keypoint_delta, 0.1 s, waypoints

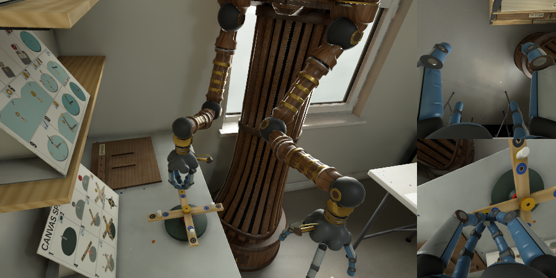R -63 749 778, 0 100 0, -75 0 -66, 11, tips 0 -15 178, 16 0 179, 0 15 179, -15 -1 179. L 403 731 468, 0 100 0, -86 0 52, 195, tips 0 110 179, 110 0 179, 0 -110 179, -110 0 179. Base. Camera 869, 4 55 84, 100 -7 0

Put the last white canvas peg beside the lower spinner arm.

R499504501492500492509500506t500507496i488500494m500488494r512501493 L499500500 B500499500
